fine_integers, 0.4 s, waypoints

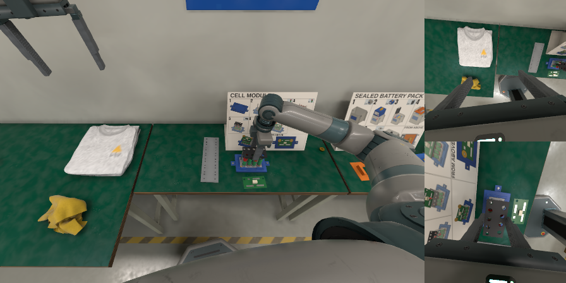R 496 -297 912, 0 0 -100, -98 22 0, 57. L 637 258 1300, 0 0 -100, 0 -100 0, 128. Base. Camera 129 -17 1534, 59 -13 -79, -22 -98 0
49630,-29667,91209,19584,-24525,16,5724,63673,25829,130027,-31412,-19,33,12800,0,0,0

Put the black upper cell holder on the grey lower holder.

49674,-29525,90644,19540,-24557,45,4730,63706,25897,130001,-31416,-20,14,12800,1,-43,-1
